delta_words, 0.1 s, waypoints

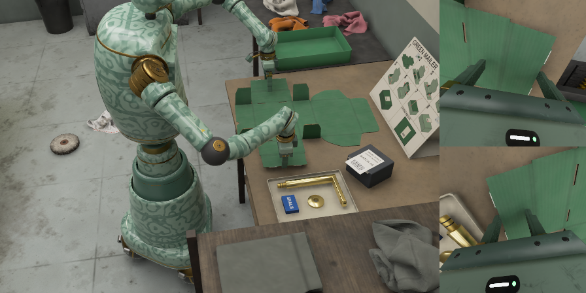R 162 1252 1332, 0 99 12, -3 -12 99, 51. L 142 1251 1831, 2 99 -13, -4 13 99, 109. Base. Camera 1282, -4 66 75, 100 6 0

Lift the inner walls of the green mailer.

R left 1 up 28 away 13 tipaway 7 tipleft 1 close 1 L right 1 up 31 near 13 tipnear 7 close 1 B500500500
